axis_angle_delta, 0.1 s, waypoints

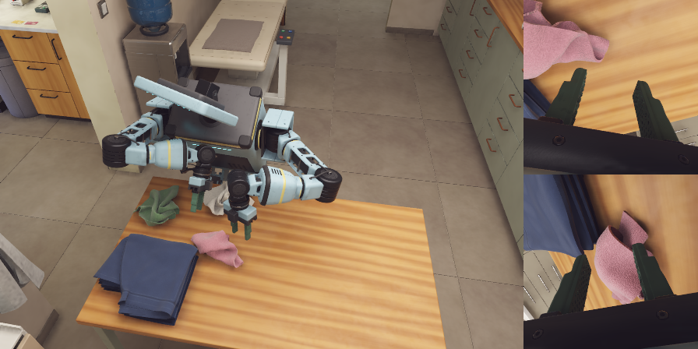R 398 5 926, 62 -2 -78, -78 4 -62, 44. L 495 211 958, 18 6 -98, 42 90 13, 49. Base. Camera 1281 477 2033, -70 -17 -69, -24 97 0

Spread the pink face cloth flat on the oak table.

right position: -0.9 4.6 -1.9; rotation: 0.11 0.21 -0.97 0.1
left position: 0.7 4.4 -1.4; rotation: -0.17 0.28 0.95 18.0
base: 0.0 0.0 0.0
